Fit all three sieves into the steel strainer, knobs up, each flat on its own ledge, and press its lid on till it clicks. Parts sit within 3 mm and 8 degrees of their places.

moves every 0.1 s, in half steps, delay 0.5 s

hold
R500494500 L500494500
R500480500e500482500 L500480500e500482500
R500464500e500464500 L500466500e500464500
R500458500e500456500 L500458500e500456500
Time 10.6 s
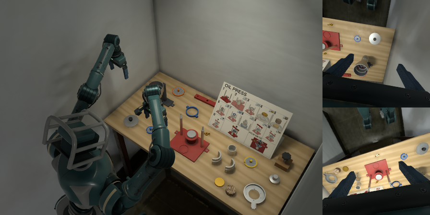C548 R475787477500600500429500570110e485747404 L424778560500600499428500569110e399747494

R500462500e502458500 L500462500e500458498
R500474500e502470498 L500474500e502468498
L500488500
hold
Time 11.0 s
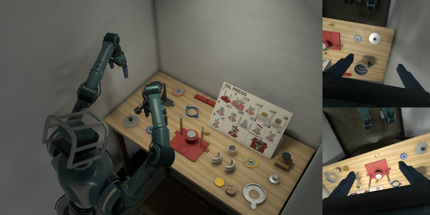C548 R475782477500600500429500570110e485743404 L424774560500600499428500569110e399744494

hold
hold
hold
B500499498
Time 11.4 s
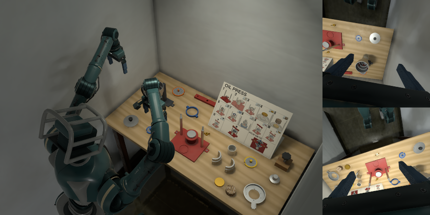C548 R475777477500600500429500570110e485737404 L424768560500600499428500569110e399737494

B501497491
B503493478
B504488463
B505484450
B506480440
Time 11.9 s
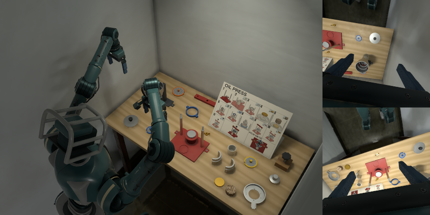C548 R475777477500600500429500570110e485737404 L424768560500600499428500569110e399737494

B507478432
B507476427
B507475425
B507476427
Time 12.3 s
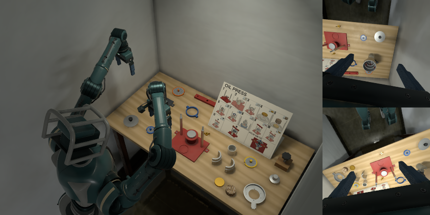C548 R485777466500600500436500577110e487737392 L443768554500600499435501576110e410737491

B507477431
B507480438
B506483446
B504487458
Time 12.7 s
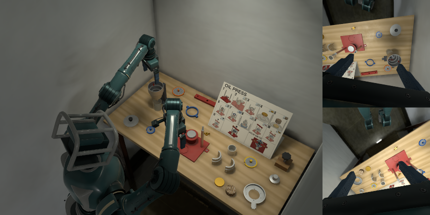C548 R502777439500600500454500589110e488737367 L479768534499600499453500588110e434737479

B503491472
B501495486
hold
hold
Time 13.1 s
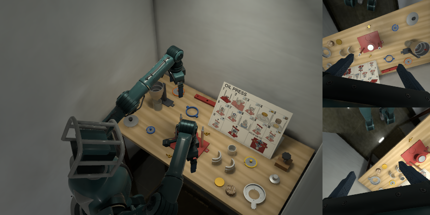C548 R511777413500600500471500596110e485737344 L507768510499600500470500595110e453737465

hold
hold
hold
hold
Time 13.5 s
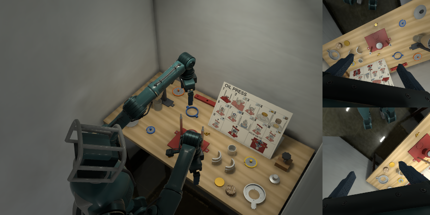C548 R513777405500600500477500597110e483737338 L514768503499600500475500597110e457737460

hold
L495508503500500500460
L487520508500498500460e499500482
L473538516500494500460e501502468
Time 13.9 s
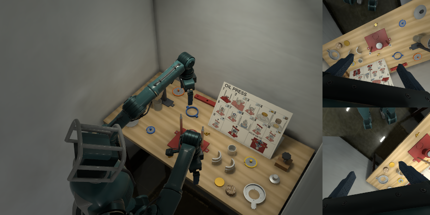C548 R513777405500600500477500597110e483737338 L514768503499600500475500597110e457737460

L464552525500488500460e497500465
L455566532500478500460e495498469
L448574537500468500460e494500475
L446578538500464500461e499504480
L446578536500464500500e504506486
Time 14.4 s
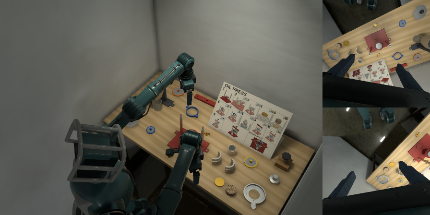C548 R513777405500600500477500597110e483737338 L512771504500600499474500597096e457737457

L446580536502464500500e509506493
L444580538502464500500e512508502
L446580538500462500500e515510510
L446580538500462500500e515512519
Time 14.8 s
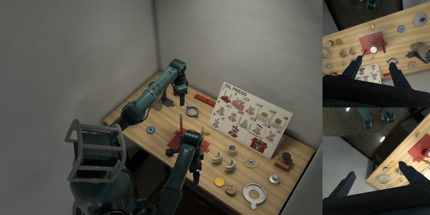C548 R513777405500600500477500597110e483737338 L501785511500600499457501590060e456738451

L446580538500464502500e519514523
L444580536500464500500e520514529
L446580536500464500500e521516536
L448580537502464500500e520518541
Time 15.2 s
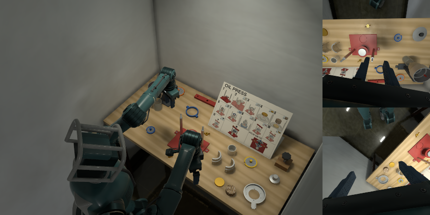C548 R513777405500600500477500597110e483737338 L489803519500600500434501575034e458739451

L450584535502464500500e521522548
L453584531500464500500e523524552
L455586530500464500500e522530558
L459590528500464500500e521534560
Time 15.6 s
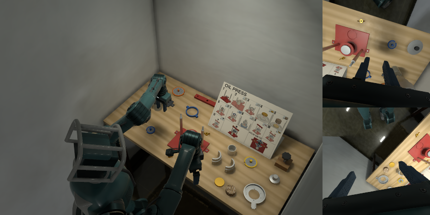C548 R513777405500600500477500597110e483737338 L477820526500600499416501554034e462742458

L466596523500464500500e521542560
L475596517500468500500e520544558
L487590508500478500500e517544549
L497576504502488500500e513538536
